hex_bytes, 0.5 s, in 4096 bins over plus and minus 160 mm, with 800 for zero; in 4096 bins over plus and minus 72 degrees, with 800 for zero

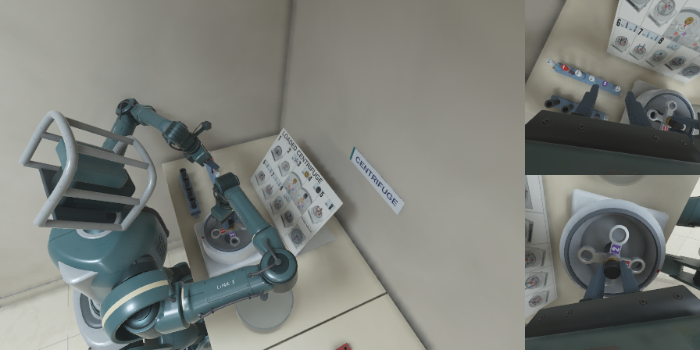R -84 889 570, -1 100 1, -66 0 -75, 27. L -160 799 774, 42 87 26, 54 -1 -84, 48. Base. Camera 1050, 2 75 67, 100 -3 0

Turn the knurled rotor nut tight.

8067FE8017FA8017F89F2800800800800800800900800800800
